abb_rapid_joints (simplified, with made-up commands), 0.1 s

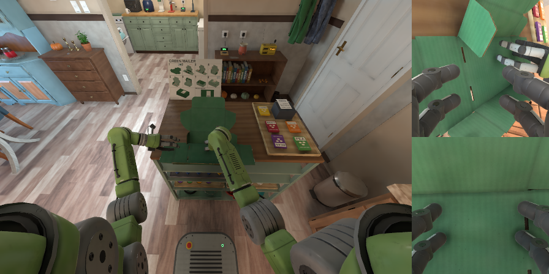R joints -20 -21 81 43 18 -93 140, 579 -58 926, 46 -1 -89, -3 -100 0, 79, tips 18 -48 147, 18 47 146, -18 48 147, -18 -48 147. L joints 22 -6 60 51 103 -129 121, 549 170 989, 25 -78 -57, -25 -62 75, 44, tips 18 30 147, 18 -30 146, -18 -30 147, -18 30 147. Torso joints 741. Base. Head 0 50. Camera 107 1 1584, 64 0 -77, 0 -100 0
T_ROB_R: MoveAbsJ [-20.2,-20.6,80.6,42.9,17.7,-92.7,139.5], v10, fine, tool0;
T_ROB_R: g_MoveTo 79.3;
T_ROB_R: Set_thumb [18.4,-47.9,146.6];
T_ROB_R: Set_index [18.4,47.4,146.5];
T_ROB_R: Set_middle [-18.4,47.8,146.7];
T_ROB_R: Set_ring [-18.4,-48.0,146.6];
T_ROB_L: MoveAbsJ [22.5,-6.4,59.9,51.4,103.1,-128.6,120.9], v10, fine, tool0;
T_ROB_L: g_MoveTo 44.0;
T_ROB_L: Set_thumb [18.4,30.3,146.9];
T_ROB_L: Set_index [18.4,-29.7,146.5];
T_ROB_L: Set_middle [-18.4,-30.0,146.6];
T_ROB_L: Set_ring [-18.4,30.2,147.0];
Set_torso [741.1];
Set_base [0.0,0.0,0.0];
Set_head [0.1,50.1];

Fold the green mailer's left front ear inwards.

T_ROB_R: MoveAbsJ [-20.2,-20.3,79.5,42.5,17.2,-91.4,139.1], v80, fine, tool0;
T_ROB_R: g_MoveTo 79.4;
T_ROB_R: Set_thumb [18.4,-48.1,146.6];
T_ROB_R: Set_index [18.4,47.7,146.5];
T_ROB_R: Set_middle [-18.4,47.9,148.3];
T_ROB_R: Set_ring [-18.4,-49.7,147.2];
T_ROB_L: MoveAbsJ [24.8,-6.5,64.1,44.6,108.1,-136.9,131.8], v300, fine, tool0;
T_ROB_L: g_MoveTo 44.3;
T_ROB_L: Set_index [18.4,-29.9,146.5];
T_ROB_L: Set_middle [-18.4,-29.7,146.6];
T_ROB_L: Set_ring [-18.4,30.2,146.9];
Set_base [0.1,0.0,0.0];
Set_head [0.2,50.1];
